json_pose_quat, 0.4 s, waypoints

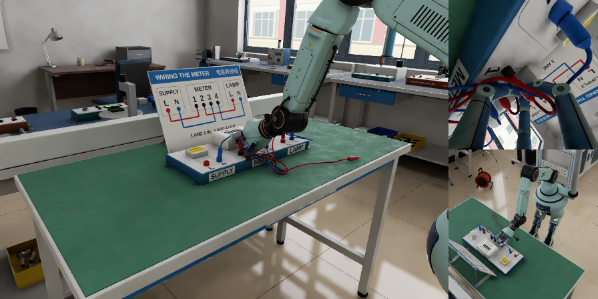R 643 -59 75, 83 -24 -51, 54 10 84, 0, tips 0 -6 135, 8 3 136, -2 4 135. Base. Camera 27 742 423, 61 -71 -35, -76 -65 2
{"arm": {"position": [0.643, -0.059, 0.075], "rotation": [0.431, 0.625, 0.602, 0.246], "gripper": 0.000, "thumb": [0.000, -0.006, 0.135], "index": [0.008, 0.003, 0.136], "middle": [-0.002, 0.004, 0.135]}, "base": [0.000, 0.000, 0.000]}

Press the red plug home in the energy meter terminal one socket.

{"arm": {"position": [0.641, -0.062, 0.073], "rotation": [0.412, 0.638, 0.618, 0.201], "thumb": [0.000, 0.001, 0.129], "index": [-0.003, -0.001, 0.127], "middle": [0.005, -0.003, 0.127]}, "base": [-0.001, 0.001, 0.000]}
